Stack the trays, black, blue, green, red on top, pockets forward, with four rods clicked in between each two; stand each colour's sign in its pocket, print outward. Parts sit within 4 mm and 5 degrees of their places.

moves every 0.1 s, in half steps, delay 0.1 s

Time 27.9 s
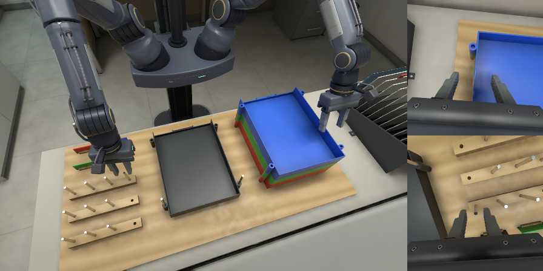C558 R439666313503598482401500487030e419556380 L611650347511591460404500473060e577555432

R500526500
R499512503
R499502503
hold
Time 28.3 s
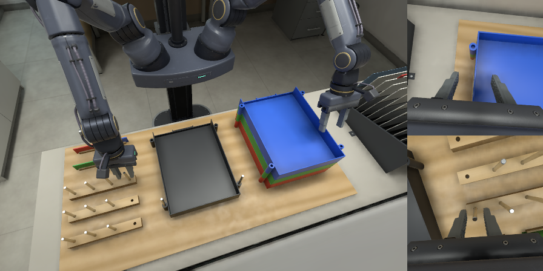C558 R438673314502598483401500487030e419559377 L611650347511591460404500473060e577555432

hold
R500498500500500500470
hold
hold
hold
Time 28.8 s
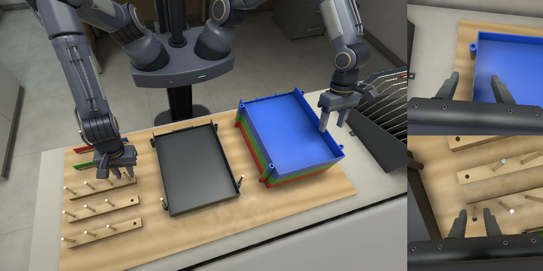C558 R439673313502598483401500488030e420560376 L611650347511591460404500473060e577555432

hold
hold
hold
hold
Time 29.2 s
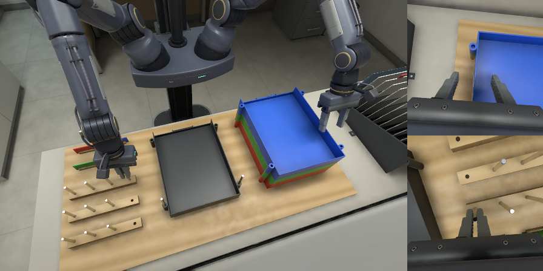C558 R439673313502598483401500488006e420560376 L611650347511591460404500473060e577555432

R499488503
R499468503
R499442503
R498420501
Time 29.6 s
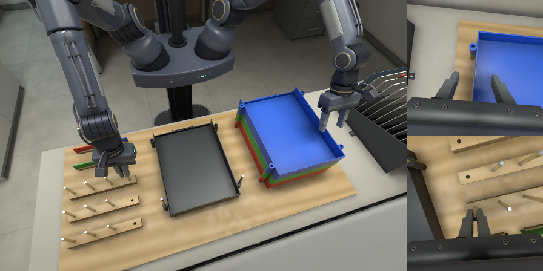C558 R439667313502598482401500488006e419557379 L611650347511591460404500473060e577555432

R504416514
R514430536500498500500
R525456560500494500500
R535476580502492499500
